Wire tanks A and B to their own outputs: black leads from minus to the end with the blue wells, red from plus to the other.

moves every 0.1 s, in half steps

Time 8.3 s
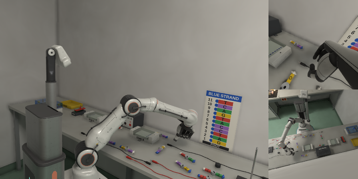C512 R587666603469593518551500586011t524543655i525590656m509562605r486557594l470556585e500584528

R485510504
R473520511500498500500
R462530517500496500500
R459536519502496499500
R464544516502496499500
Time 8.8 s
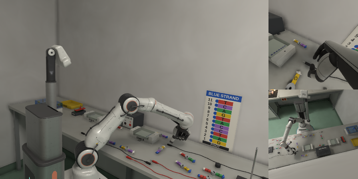C512 R580672607469593518549500587011t524543655i525590656m509562605r486557594l470556585e497582529

R477544510
R488534504
R496522501
R497510500500500500500
hold
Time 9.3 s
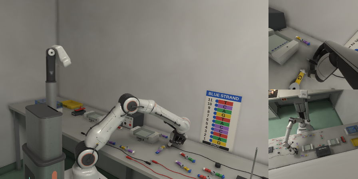C512 R577681608468593517548500588012t524543655i525590656m509562605r486557594l470556585e497582530

R499498498
hold
hold
R499504498
R500508500
R500508500
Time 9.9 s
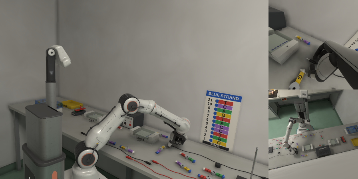C512 R577682608469593517548500588012t524543655i525590656m509562605r486557594l470556585e498583530

R497508500
R497508500
R499508498
R499498498
Rt499499500
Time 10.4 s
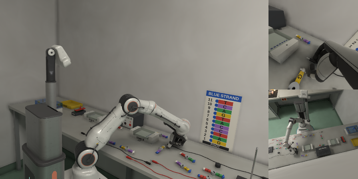C512 R577683608469593517548500588011t525543655i525590656m509562605r486557594l470556585e498583530

hold
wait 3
Rt500503500i500497500
Rt500505500i500495500
hold
Rt500503500i500495500
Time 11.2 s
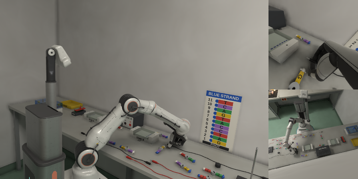C512 R577683608469593517548500588005t524547654i525586657m509561605r486557594l470556585e498583530

Rt500502500i501495500
Rt500502500i501495500
Rt500503500i501495500
Rt500503500i500495500
Rt500504500i500495500
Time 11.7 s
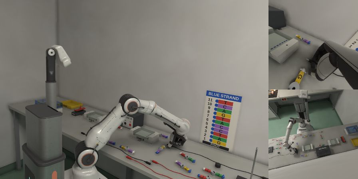C512 R577683608469593517548500588000t524550655i526580657m509561605r486557594l470556585e498583530

Rt500501499i500498498r500500499l500500499
R497500500t501506497i501494496m500500497r500501496l500500497
Rt501510494i502490493m500499495r500500496l501500496
R500500500t501511494i502489494r500500496l501501496
R500500500t501512495i502489495m500500495r500500496l501501496
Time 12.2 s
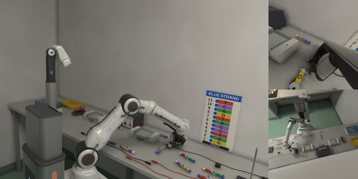C512 R577684608469593517548500588000t524552653i526578656m509561601r486557589l470556580e498583530

R499500498t502511496m500500495r500500496l501501496
R499502498r500501496l500501497
Ri502489494m500500496r499501496l500501497
Rm500500496r499501496l500501497
R497500500
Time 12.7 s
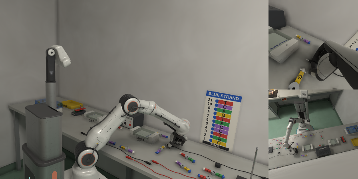C512 R577683608469593517548500588000t524552653i526578656m509561593r486558583l470558575e498583530

Rm500501496r500501497l500501497
hold
hold
R499486498m500502498r499502499l500501499
R497470500
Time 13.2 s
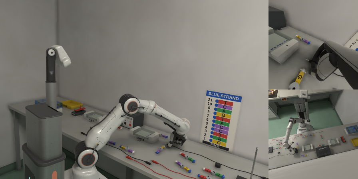C512 R577682608468593517548500588000t524552654i526578656m509563589r486559580l469559573e498583530

R499442506496498495500
R501422514493496491500r500502499
R502406529490494485500
R504398540487494477500
R504394545485494474500
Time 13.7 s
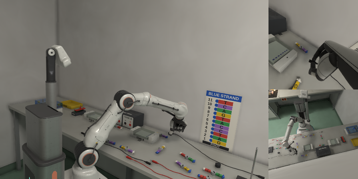C512 R579659615481598508544501590000t524552654i526578656m509564589r486561579l469560572e491578531

R504394545486496473500
R504396545488498471500
R503398543491500472500
R500398543493502472500
R496398541493502472500
